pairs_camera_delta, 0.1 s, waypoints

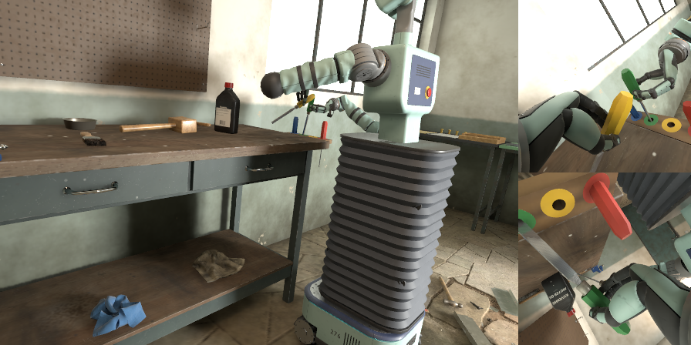R 260 -329 1745, -99 -14 -4, -4 49 -87, 20, tips 12 22 104, 18 54 105, 3 54 105. L 203 -331 1630, 3 80 59, 28 56 -78, 20, tips 12 -22 104, 17 -54 105, 4 -54 105. Base. Camera 1085, 9 -97 -23

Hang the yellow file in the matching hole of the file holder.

R: position x=-5 y=+1 z=+22 rotation rx=-6.2 ry=-0.2 rz=-1.6 grip=-15 thumb thumb_x=+3 thumb_y=+20 thumb_z=-6 index index_x=+0 index_y=-11 index_z=-3 middle middle_x=+1 middle_y=-7 middle_z=-3 | L: position x=+0 y=+0 z=+0 grip=-15 thumb thumb_x=+2 thumb_y=-19 thumb_z=-6 index index_x=+1 index_y=+13 index_z=-5 middle middle_x=+0 middle_y=+6 middle_z=-2 | base forward=+0 left=+0 turn_left=+0.0
